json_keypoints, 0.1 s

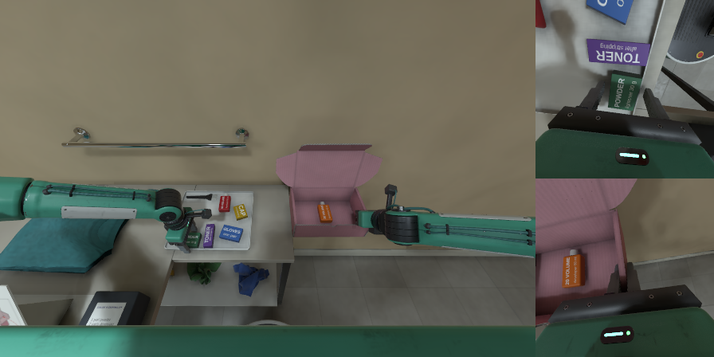R 516 -332 85, 66 0 -75, 0 -100 0, 9. L 450 272 27, 1 -1 -100, -100 3 -1, 72. Base. Head 0 47. Camera 135 0 680, 68 0 -73, 0 -100 0
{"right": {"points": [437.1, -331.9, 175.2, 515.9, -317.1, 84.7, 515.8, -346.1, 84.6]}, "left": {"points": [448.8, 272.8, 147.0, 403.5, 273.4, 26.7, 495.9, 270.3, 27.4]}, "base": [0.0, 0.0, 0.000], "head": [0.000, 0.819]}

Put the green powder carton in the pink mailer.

{"right": {"points": [436.7, -332.2, 175.5, 515.7, -321.4, 85.3, 515.7, -341.4, 85.1]}, "left": {"points": [448.6, 272.6, 147.3, 423.4, 272.5, 27.1, 475.8, 270.8, 27.6]}, "base": [0.1, 0.0, 0.000]}
